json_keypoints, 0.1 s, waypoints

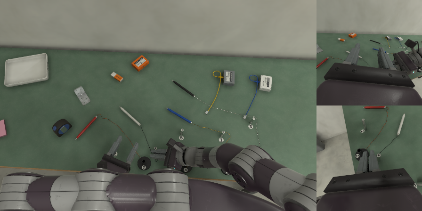R 232 291 908, -7 81 -58, 100 8 0, 8. L 207 381 1037, 99 -6 -15, -7 -100 -2, 53. Camera -10 176 1922, 40 15 -90, 33 -94 -2
{"right": {"points": [240.0, 193.7, 977.6, 217.9, 290.2, 908.4, 245.7, 292.5, 908.3]}, "left": {"points": [88.3, 388.4, 1054.9, 204.4, 344.4, 1036.3, 209.2, 417.7, 1037.9]}}

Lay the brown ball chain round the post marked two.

{"right": {"points": [242.8, 184.2, 1027.5, 206.4, 279.7, 958.4, 263.7, 284.2, 958.3]}, "left": {"points": [118.4, 379.3, 1060.2, 238.6, 364.7, 1027.7, 225.0, 436.1, 1026.5]}}
